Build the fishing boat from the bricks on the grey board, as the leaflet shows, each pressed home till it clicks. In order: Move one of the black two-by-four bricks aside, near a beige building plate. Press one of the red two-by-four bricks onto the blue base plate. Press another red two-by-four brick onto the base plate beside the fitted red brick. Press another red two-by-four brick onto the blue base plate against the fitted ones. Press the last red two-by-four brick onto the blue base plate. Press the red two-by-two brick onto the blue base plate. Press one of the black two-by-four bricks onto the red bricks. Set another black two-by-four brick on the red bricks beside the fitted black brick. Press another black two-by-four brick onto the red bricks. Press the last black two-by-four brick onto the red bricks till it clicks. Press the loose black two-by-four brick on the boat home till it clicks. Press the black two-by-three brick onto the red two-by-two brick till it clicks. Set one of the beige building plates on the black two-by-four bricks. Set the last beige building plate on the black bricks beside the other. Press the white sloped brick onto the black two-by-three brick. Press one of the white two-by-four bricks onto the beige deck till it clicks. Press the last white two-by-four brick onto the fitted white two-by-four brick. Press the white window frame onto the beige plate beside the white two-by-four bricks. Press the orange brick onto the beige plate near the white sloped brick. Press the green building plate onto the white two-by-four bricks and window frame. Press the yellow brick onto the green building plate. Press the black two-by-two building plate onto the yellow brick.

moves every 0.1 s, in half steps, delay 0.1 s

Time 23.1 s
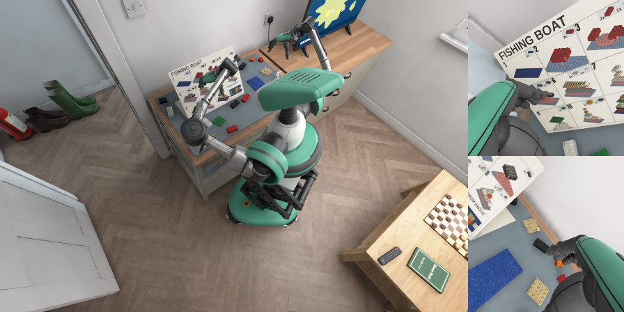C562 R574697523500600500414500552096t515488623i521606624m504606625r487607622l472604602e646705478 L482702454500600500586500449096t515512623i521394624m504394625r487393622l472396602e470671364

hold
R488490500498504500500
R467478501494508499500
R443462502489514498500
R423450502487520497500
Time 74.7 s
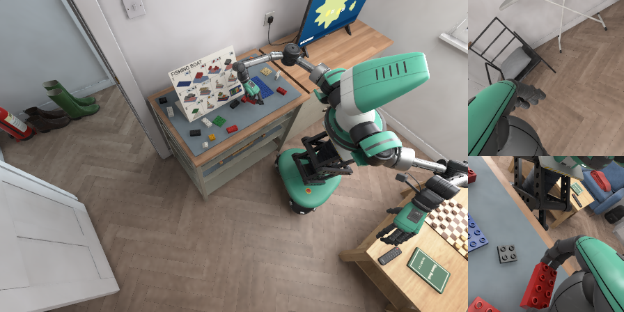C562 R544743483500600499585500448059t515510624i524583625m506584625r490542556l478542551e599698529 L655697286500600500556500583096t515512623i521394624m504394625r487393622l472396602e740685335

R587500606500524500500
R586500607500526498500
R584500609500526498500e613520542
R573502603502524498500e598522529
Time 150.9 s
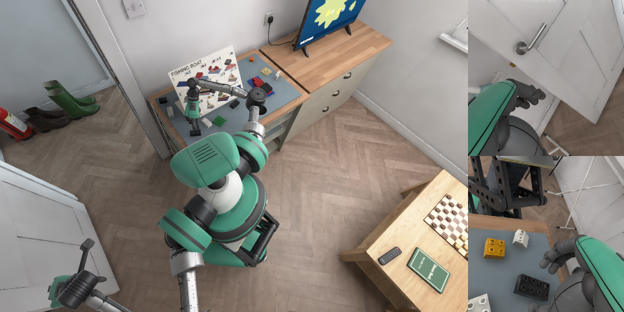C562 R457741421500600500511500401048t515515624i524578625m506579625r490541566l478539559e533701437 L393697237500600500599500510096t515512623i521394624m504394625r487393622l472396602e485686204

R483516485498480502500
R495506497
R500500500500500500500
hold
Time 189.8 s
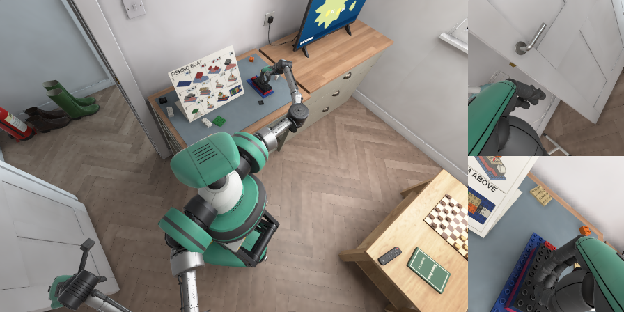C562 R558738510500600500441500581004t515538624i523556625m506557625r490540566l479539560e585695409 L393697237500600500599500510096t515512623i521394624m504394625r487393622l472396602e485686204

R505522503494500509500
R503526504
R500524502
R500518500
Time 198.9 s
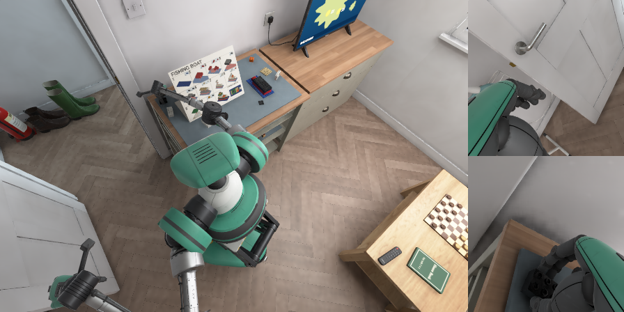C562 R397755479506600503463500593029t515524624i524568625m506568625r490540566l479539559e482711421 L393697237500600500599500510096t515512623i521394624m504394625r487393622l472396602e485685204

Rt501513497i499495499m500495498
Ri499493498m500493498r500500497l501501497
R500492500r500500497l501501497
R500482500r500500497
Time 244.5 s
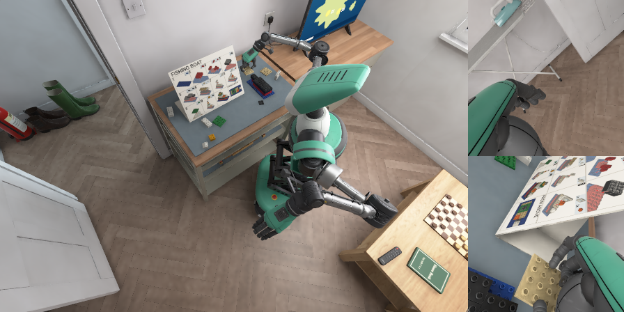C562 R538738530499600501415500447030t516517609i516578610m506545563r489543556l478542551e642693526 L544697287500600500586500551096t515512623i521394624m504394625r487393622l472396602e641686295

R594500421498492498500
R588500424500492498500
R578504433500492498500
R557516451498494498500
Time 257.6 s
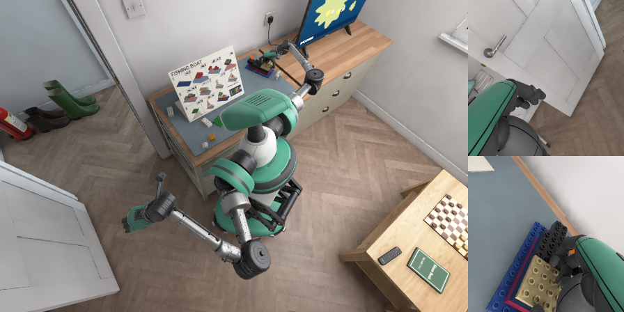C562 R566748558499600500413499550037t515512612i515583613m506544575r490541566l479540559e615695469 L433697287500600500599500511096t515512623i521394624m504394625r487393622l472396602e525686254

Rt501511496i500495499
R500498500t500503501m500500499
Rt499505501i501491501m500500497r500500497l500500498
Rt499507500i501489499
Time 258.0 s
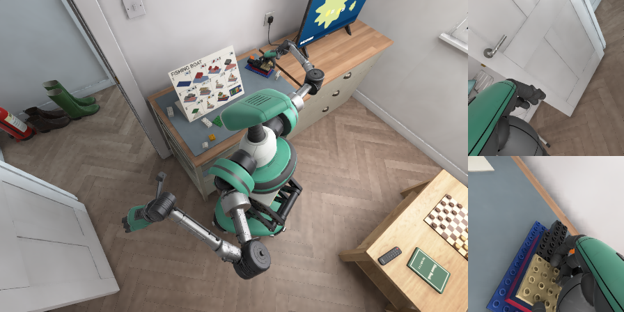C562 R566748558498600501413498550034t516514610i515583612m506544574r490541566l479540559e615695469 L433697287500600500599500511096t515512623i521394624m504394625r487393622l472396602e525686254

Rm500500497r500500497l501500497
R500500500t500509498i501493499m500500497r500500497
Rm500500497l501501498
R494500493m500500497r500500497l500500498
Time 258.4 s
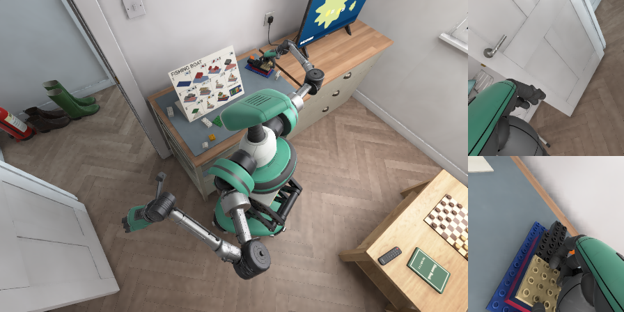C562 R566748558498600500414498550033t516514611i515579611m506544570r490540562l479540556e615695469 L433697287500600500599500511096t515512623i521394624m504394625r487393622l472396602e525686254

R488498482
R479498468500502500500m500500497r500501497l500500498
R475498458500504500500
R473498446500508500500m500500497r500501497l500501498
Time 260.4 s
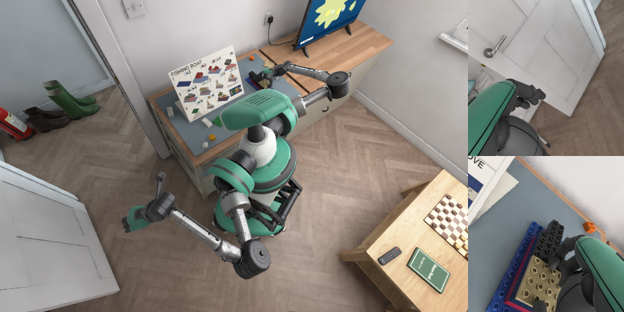C562 R561747516499600502439498579032t515515611i515579613m506545563r490543556l478542551e629671436 L433697287500600500599500511096t515512623i521394624m504394625r487393622l472396602e525686254

Rt499495508i500504508m500500502r500499501l500499501
Rt499492508i500506507m500499505r500499502
Rt500490506i500511506m500500506r500498506l501498505
Rt499490503i500505501m500500506r500499504l501499503
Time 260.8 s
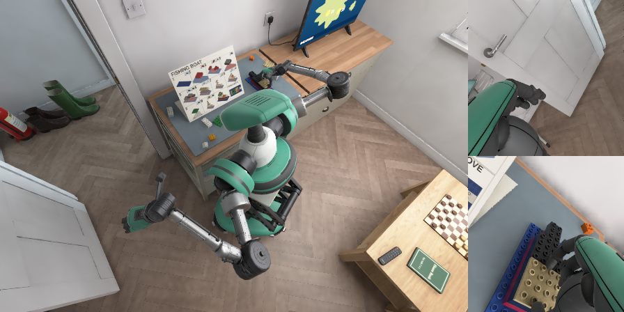C562 R561745516499600502439498579034t514516619i515585622m506544567r490542557l478541552e629671436 L433697286500600500599500511096t515512623i521394624m504394625r487393622l472396602e525686254

R504516497t499489500i500501499m500500505r500498506l501498504
R504508499t500491499m500499504r500499505l501499504
R502486500t501498500m500499503
R500468500l500501503
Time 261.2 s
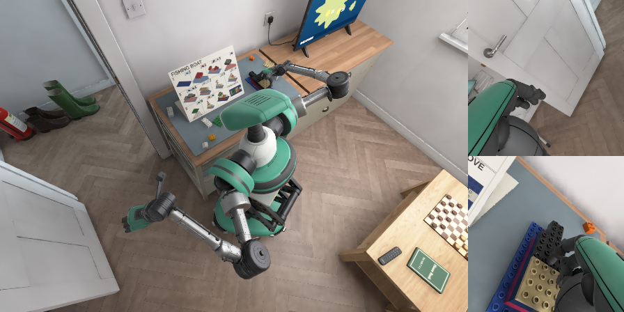C562 R561746516499600501439498579046t513506620i516589622m506544573r490540565l479538558e630671436 L433697287500600500599500511096t515512623i521394624m504394625r487393622l472396602e525686254

R500458498r500500501
R500470500l500500501
R500488500
hold
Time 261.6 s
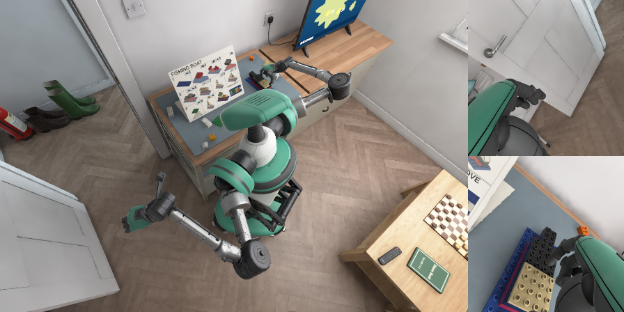C562 R561740516499600502439498579045t514506621i515588622m506543574r490540566l479539560e630671434 L433697287500600500599500511096t515512623i521394624m504394625r487393622l472396602e525686254

Rt501500500
R501500504498504500500t501502498i500497496
R507500525500514500500t501505491i500495492
R513500551500526500500i500496492
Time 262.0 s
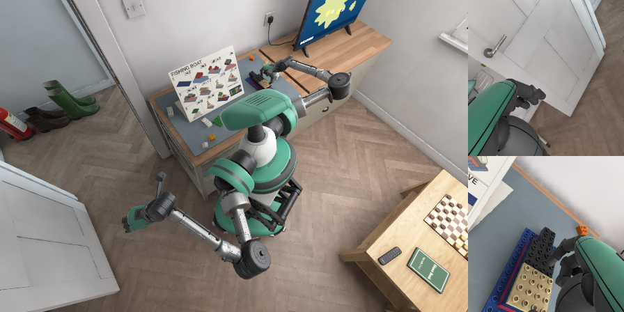C562 R562740518499600501443499582040t516509618i515584618m506543574r490540566l479539560e629670435 L433697287500600500599500511096t515512623i521394624m504394625r487393622l472396602e525686254

R519500580500542500500t500504492i500497493
R525498601500554500500t500503500i500497499l500500499
R528498617500562500500t500501499i500499499
R532498626500566500500i500500499
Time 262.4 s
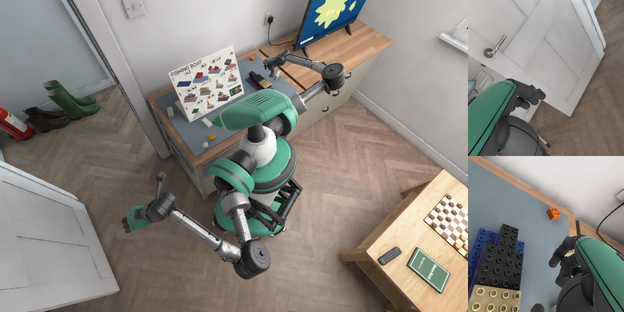C562 R567740538500600500476500597034t516513612i515580613m506543574r490540566l479539559e621666449 L433697287500600500599500511096t515512623i521394624m504394625r487393622l472396602e525686254

R533500630502570500500
R531500630502570500500l500500501
R530506623502566500500
R527514609502560500500e446598585
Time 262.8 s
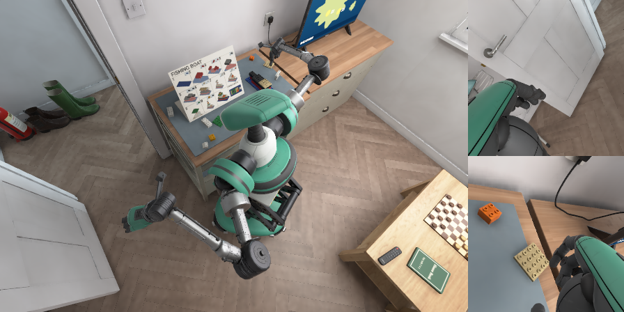C562 R574741569500600499531501595035t516513611i515581611m506543574r490540566l478539560e609676469 L433697287500600500599500511096t515512623i521394624m504394625r487393622l472396602e525686254

R520528576502548500500e456600564
R515538542502536500500
R510526518502522498500
hold
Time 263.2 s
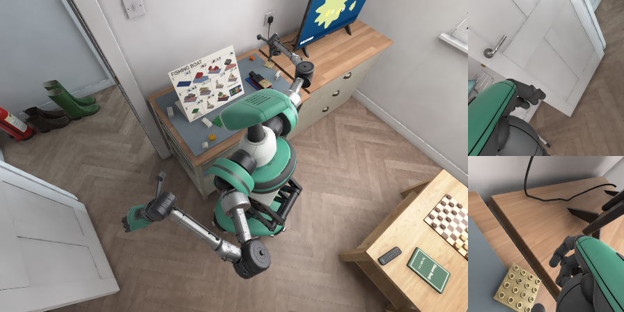C562 R576746577500600500551501586035t516513611i515581611m506543574r490540566l478539560e602694479 L433697287500600500599500511096t515512623i521394624m504394625r487393622l472396602e525686254

hold
hold
hold
hold
R490510502500496500500
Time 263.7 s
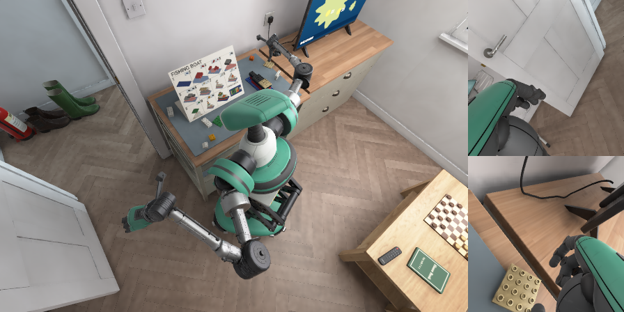C562 R577747577500600500552500586035t516513611i515581611m506543574r490540566l478539560e602694479 L433697287500600500599500511096t515512623i521394624m504394625r487393622l472396602e525686254

R482524504502494500500
R482538504502494500500
R486544503502496500500
R492540502
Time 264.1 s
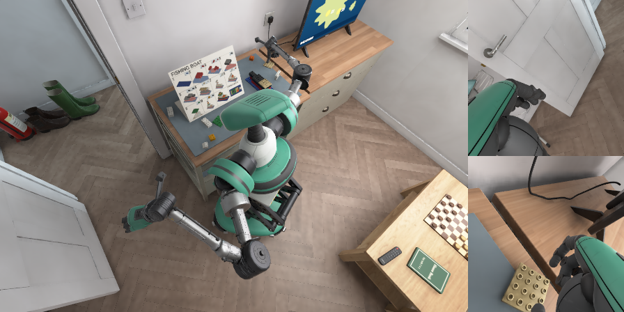C562 R573752578500600501549499587035t516513611i515581611m506543574r490540566l478539560e601698480 L433697287500600500599500511096t515512623i521394624m504394625r487393622l472396602e525686254

R496534501
R500524500
R500516500
R500508500
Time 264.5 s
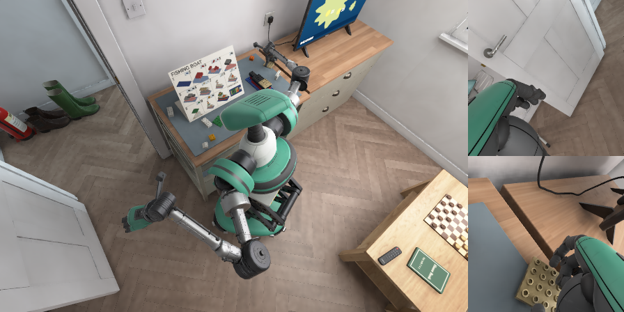C562 R573759578500600501548499588035t516513611i515581611m506543574r490540566l478539560e601701480 L433697287500600500599500511096t515512623i521394624m504394625r487393622l472396602e525686254

hold
hold
Ri501497497
Ri501491497
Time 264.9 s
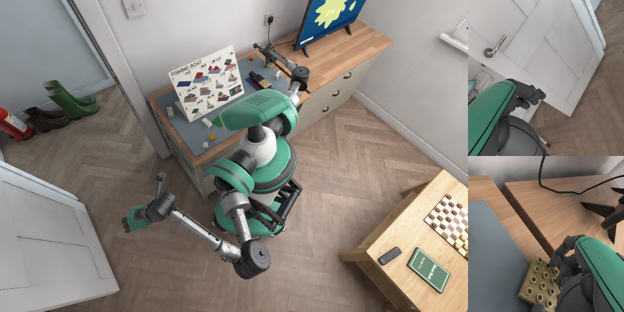C562 R573760578500600501548499588035t516513611i516581610m506543574r490540566l478539560e600701480 L433697287500600500599500511096t515512623i521394624m504394625r487393622l472396602e525686254

Rt500503500i500497500
R500500500t500506499i500496501m500500498r500500498l501500498
Rt500507499m500500497r500500497l501500497
Rt500508499i501495499m500500497
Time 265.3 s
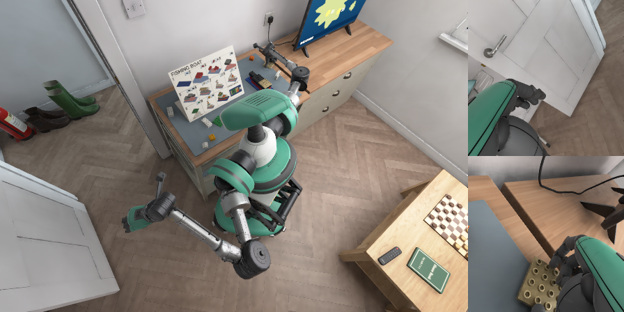C562 R573760578500600501548499587033t515513611i515579610m506543572r490540564l479539558e600701480 L433697287500600500599500511096t515512623i521394624m504394625r487393622l472396602e525686254

R500498500i501493498m500500497r500500497l500500498
R500494500t500509499m500500497l500501498
R500488500t501508498i501493498m500500497r500501498
R500480500t501509498i501492498m500500497r500501498l500501498
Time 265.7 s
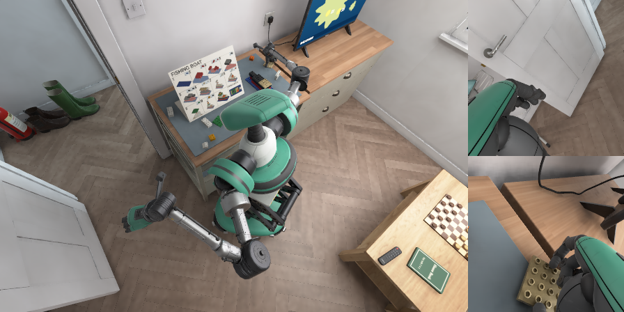C562 R573759578500600501548499587032t515514611i516578610m506543568r490540561l479540556e601700480 L433697287500600500599500511096t515512623i521394624m504394625r487393622l472396602e525686254

R500476500
R500468500t501511498i501490497m500501498r499501498l500501498
R500464500
R500474500t501512498i502489497m500501498r500501498l500501498
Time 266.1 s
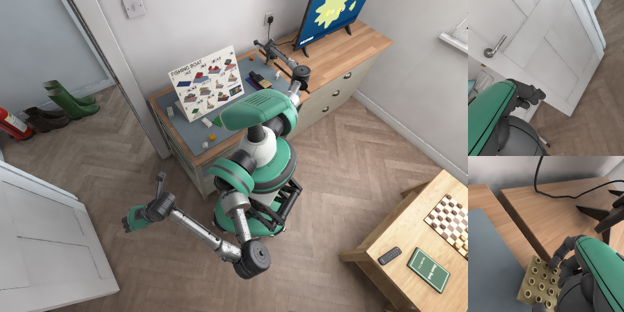C562 R573752578500600501548498588033t515514610i515578610m506544566r490542559l478541553e601698480 L433697287500600500599500511096t515512623i521394624m504394625r487393622l472396602e525686254

hold
Rt501514497i502488496r500501498
hold
R500496500500498500500t502515497i502487496m500500499l500500499
R499478496500488500500
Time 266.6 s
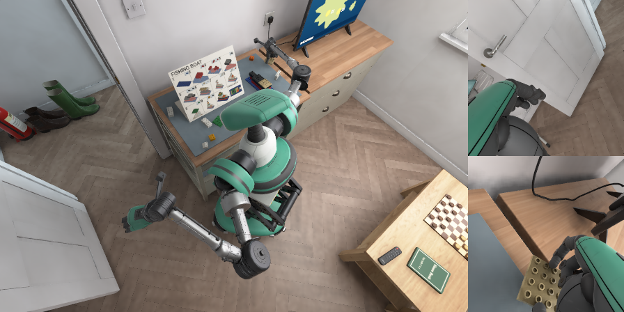C562 R573751578500600501548499588033t515514610i516578610m506545564r490543557l478541552e601698480 L433697287500600500599500511096t515512623i521394624m504394625r487393622l472396602e525686254

R496456493500474500500
R493436485500454500500
R491424477500434500500
R490416469498422500500
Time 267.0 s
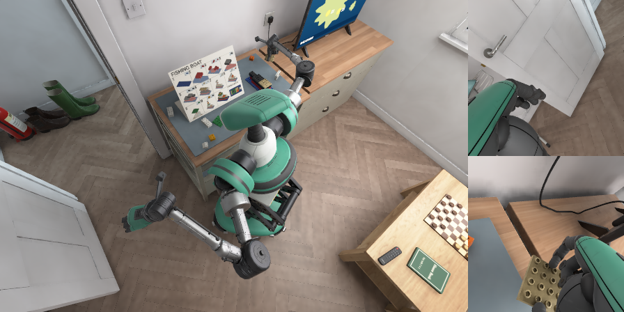C562 R571741576501600501524499597033t515514611i516579610m506545564r490543557l478541551e606683474 L433697287500600500599500511096t515512623i521394624m504394625r487393622l472396602e525686254

R487414466498416500500
R483418457498414500500
R477426448498412500500
R468442435498410500500
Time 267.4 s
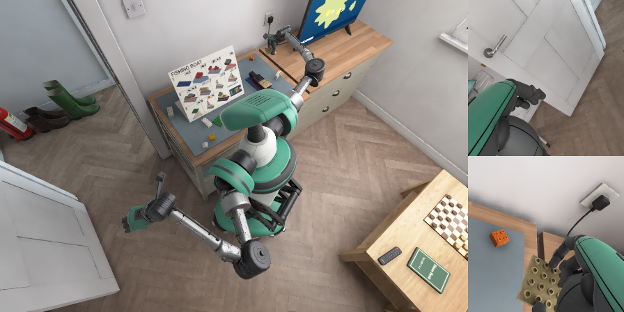C562 R568723568500600501463499593033t515514611i516579610m506545564r490543557l478541551e613680468 L433697287500600500599500511096t515512623i521394624m504394625r487393622l472396602e525686254

R462460424498410500500
R460482416498410500500
R457500413498410500500
R458520415498410500500
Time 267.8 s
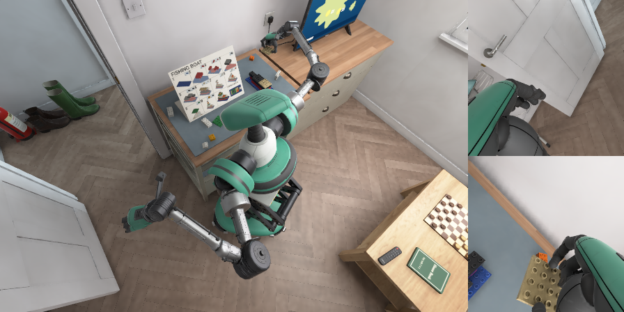C562 R561716551500600501414499551033t515514611i516579610m506545564r490543557l478541551e617685466 L433697287500600500599500511096t515512623i521394624m504394625r487393622l472396602e525686254

R461538420498410498500
R465558432498412498500
R470572443498412498500
R478578453498416498500
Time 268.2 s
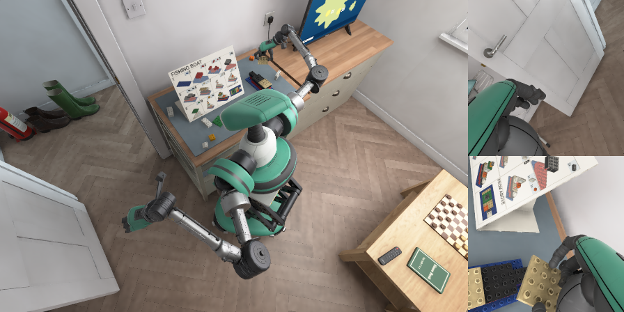C562 R553725535500600501401500488033t515514611i516579610m506545564r490543557l478541551e615690469 L433697287500600500599500511096t515512623i521394624m504394625r487393622l472396602e525686254

R482574465498422498500
R487562476498438498500
R493546487498456500500
R499526494500476500500
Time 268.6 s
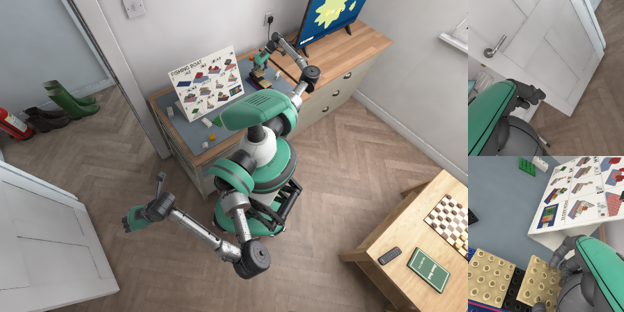C562 R550740529500600500419500441033t515514611i516579610m506545564r490543557l478541551e608695475 L433697287500600500599500511096t515512623i521394624m504394625r487393622l472396602e525686254

R500508498
hold
hold
R503502505496508493500
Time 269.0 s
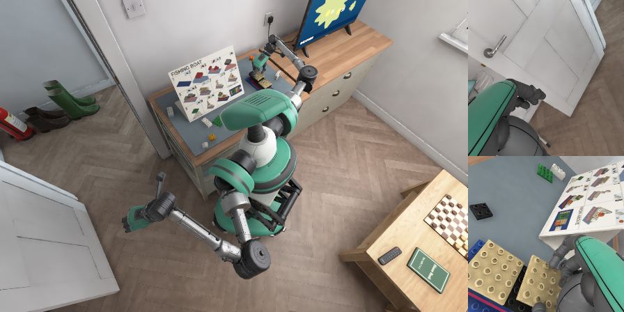C562 R550742528500600500424500435033t515514611i516579610m506545564r490543557l478541551e608695476 L433697287500600500599500511096t515512623i521394624m504394625r487393622l472396602e525686254

R506506509493516487500
R506514507494512491500
R502520502
R502518500
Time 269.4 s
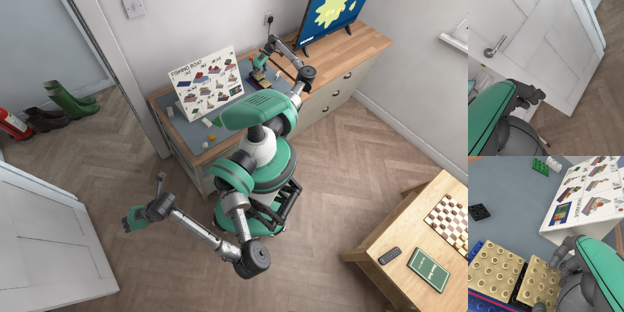C562 R551745529506600496419502441033t515514611i516579610m506545564r490543557l478541551e606696477 L433697287500600500599500511096t515512623i521394624m504394625r487393622l472396602e525686254

R502510500
R500504500
R500504500
R502502500
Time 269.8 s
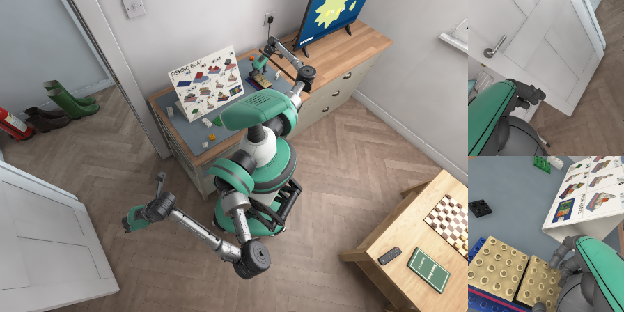C562 R551746529506600496419502441033t515514611i516579610m506545564r490543557l478541551e606696476 L433697287500600500599500511096t515512623i521394624m504394625r487393622l472396602e525686254

R506500501
R508500500
R508500498
R505500497500500502500
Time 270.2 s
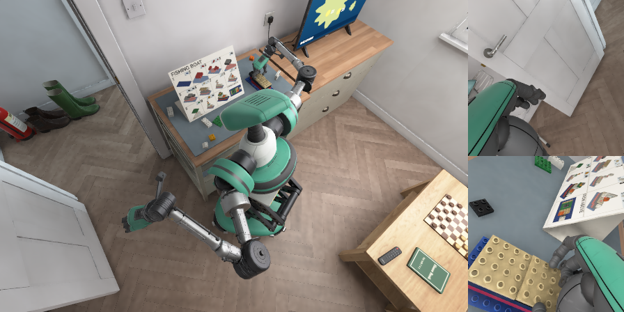C562 R552746529506600496419502441033t515514611i516579610m506545564r490543557l478541551e607696476 L433697287500600500599500511096t515512623i521394624m504394625r487393622l472396602e525686254

R505500497501500504500
R504502499501500506500
R502504500502500508500
R500506500502500508500
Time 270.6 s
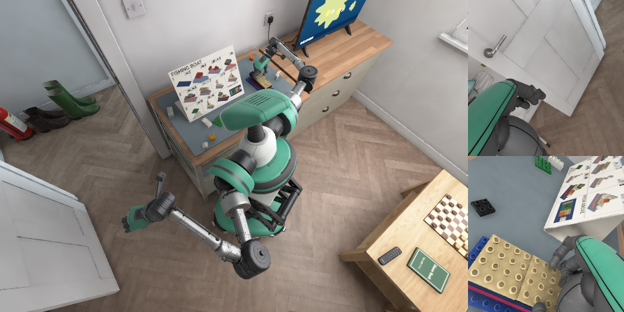C562 R553747529502600497419500441033t515514611i516578610m506545564r490543557l478541551e608695475 L433697287500600500599500511096t515512623i521394624m504394625r487393622l472396602e525686254

R500510500502500508500
R498516502
R498522500
R496528501503500495500
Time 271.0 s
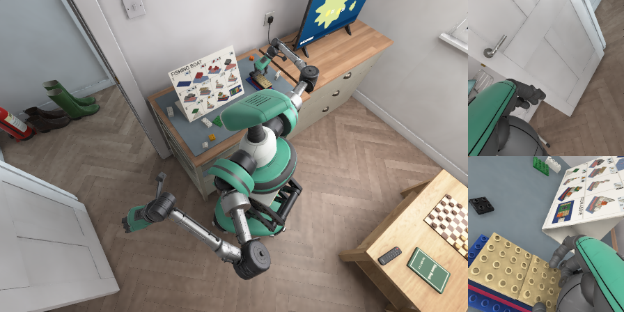C562 R553747529497600498419497442033t515514610i516578609m506545564r490543557l478541551e609694474 L433697287500600500599500511096t515512623i521394624m504394625r487393622l472396602e525686254

R496530501506500491500
R496532501506498489500
R496532501506498489500
R498530502504500491500
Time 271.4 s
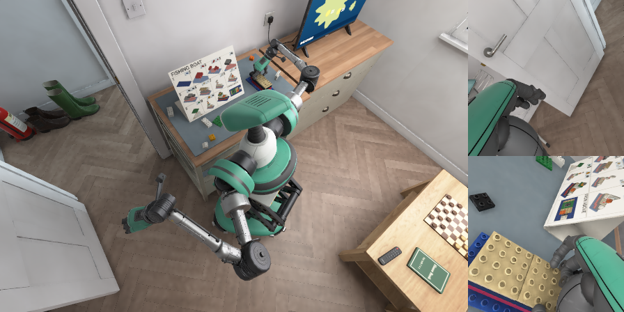C562 R552748529503600504419505441035t516511610i516577606m506545564r490543557l478541551e610694474 L433698286500600500599500511096t515512623i521394624m504394625r487393622l472396602e525686254

R501530504499500496500
R503530505491500506500
R503530505485500515500
R503532505481498518500
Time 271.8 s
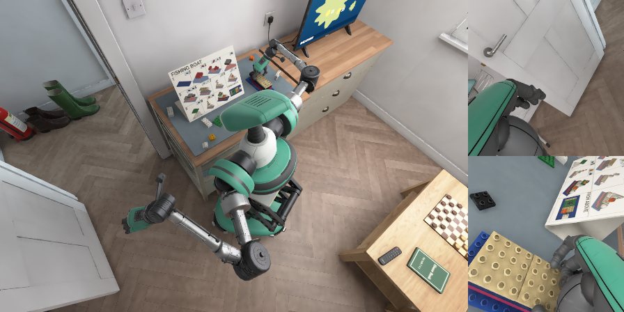C562 R553748529500600501419501442034t515512609i516577607m506545564r490543557l478541551e609694474 L433698286500600500599500511096t515512623i521394624m504394625r487393622l472396602e525686254

R503532505481498518500
R501530506488500511500
hold
R494528501503500493500t501510501i501489499r500500499
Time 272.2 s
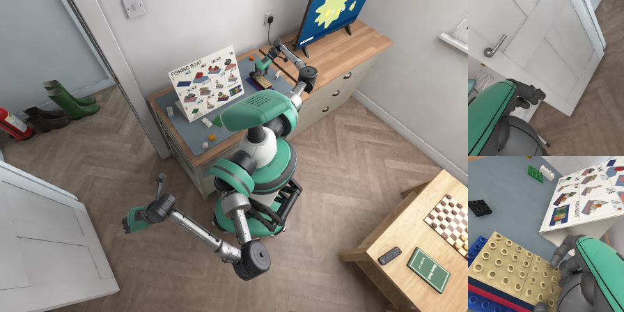C562 R553748529489599492419487442033t515514608i516580609m506545564r490543557l478541551e608696475 L433697286500600500599500511096t515512623i521394624m504394625r487393622l472396602e525686254

R494528499507498486500t501506502i500493500m500500501r500500501l501500501
R494528501506498489500
Rt501505501i500496502m500499503r500499502l501499502
Ri500497502m500499503r500499503l500499503
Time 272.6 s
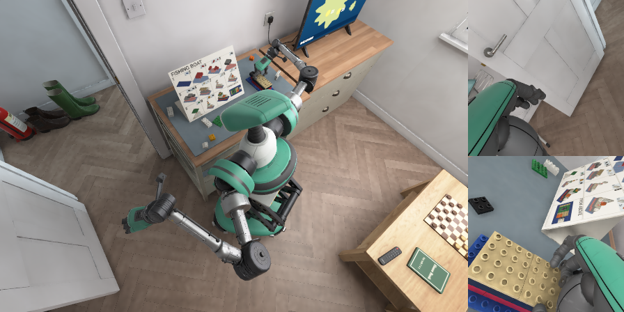C562 R553748529495600497419494441034t515513609i516578607m506545564r490543558l479541552e609695475 L433697286500600500599500511096t515512623i521394624m504394625r487393622l472396602e525686254

R498528502
Rm500500503r500499502
R498526502
R498518502500500498500
R500508502500500500500
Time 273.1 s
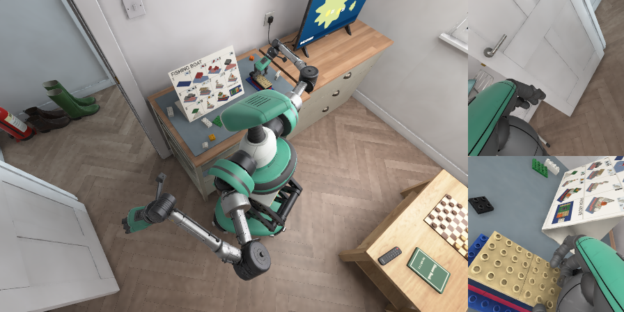C562 R553748529495600497419494441034t515513609i516578608m506544569r490541561l478540555e609695475 L433697286500600500599500511096t515512623i521394624m504394625r487393622l472396602e525686254

R500502502
R500500502t500504500i500498501r500500501l501500501
R500500500t500501500i500499500r500500501l500500501
Rt500498500i500500499r500500499l500500499
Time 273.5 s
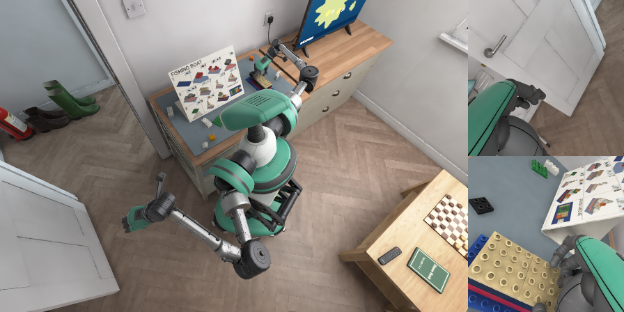C562 R553748529495600497419494441034t515513610i516579609m506544569r490541561l478540555e609694474 L433697287500600500599500512096t515512623i521394624m504394625r487393622l472396602e525686254

Rt500497502i500501501r500500499l500500499
Rt499497503i499502503
Rt499497504i499503505
Rt500496506i500505509m500500501r500500501l500500501
Rt501497505i500506509m500500503r500500502l500499502
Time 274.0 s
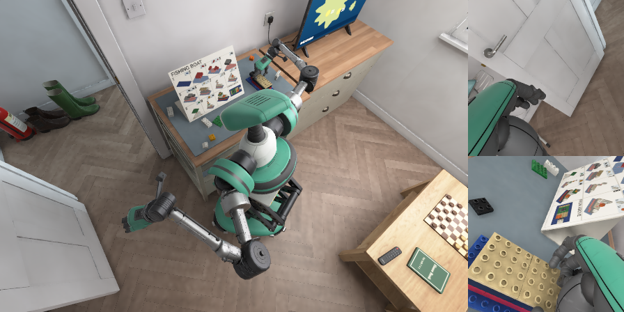C562 R553747529494600497419493441038t514509615i516579613m506544569r490541561l478540555e609694474 L433697287500600500599500511096t515512623i521394624m504394625r487393622l472396602e525686254

Rt501499503i500510508m500500504r500500504l501499503
Ri499512506r500499503l501499503
R498514500i499514504m500500502r500500502
R496508503i499513502r500500502l500500502
